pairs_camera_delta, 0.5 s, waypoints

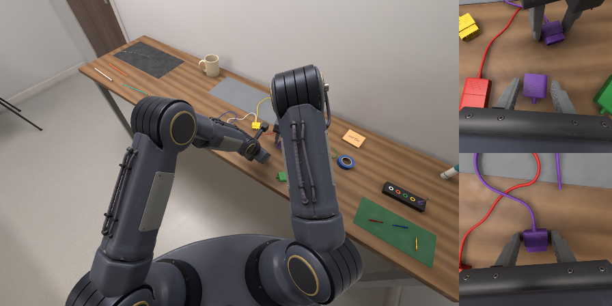R 234 -42 869, 0 57 82, 91 35 -24, 50. L 136 2 834, 43 16 89, 66 62 -43, 50. Camera 709, 0 -57 -82

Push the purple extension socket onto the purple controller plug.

R: position x=+0 y=+2 z=+4 rotation rx=+0.1 ry=+0.0 rz=+0.0 grip=-23 | L: position x=-1 y=+2 z=+4 rotation rx=+0.0 ry=+0.0 rz=-0.1 grip=-23
